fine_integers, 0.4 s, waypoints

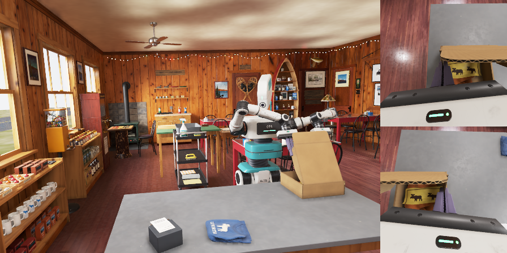R 460 4 248, 52 -3 -85, -15 -99 -6, 3. L 471 253 249, 52 -1 -86, 9 -99 6, 3. Base. Camera 1937 -920 672, -98 16 -13, 17 98 -4
46039,411,24784,-29946,2580,-8413,251,47119,25297,24920,29898,1563,8295,269,0,0,0

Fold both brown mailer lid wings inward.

49036,-421,24834,-29977,2848,-8401,360,50617,24322,24897,29845,1258,8195,373,-2839,-14,207
